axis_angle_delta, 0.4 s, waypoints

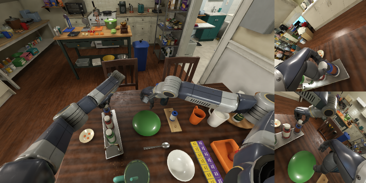R 501 -88 288, 0 0 -100, 87 50 0, 56, tips 15 11 125, 24 82 126, 6 83 126, -10 40 66, -22 39 60. L 579 185 190, -1 0 -100, 36 -93 0, 23, tips 20 -26 124, 22 -66 126, 4 -63 125, -10 -43 56, -22 -42 51. Base. Camera 116 -6 777, 70 -5 -71, -7 -100 0

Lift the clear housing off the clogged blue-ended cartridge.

right position: 0.0 0.0 0.0; gripper: 5.6; thumb: 0.0 0.0 0.0; index: 0.0 0.0 0.0; middle: 0.0 0.0 0.0; ring: 0.0 0.0 0.0; little: 0.0 0.0 0.0
left position: 0.0 0.0 0.6; rotation: 0.00 0.02 -1.00 3.5; gripper: 0.8; thumb: -0.1 -4.2 -2.0; index: -0.2 2.6 -1.0; middle: 0.0 1.9 -1.0; ring: 0.0 0.0 0.0; little: 0.0 0.0 0.0
base: 0.0 0.0 0.0
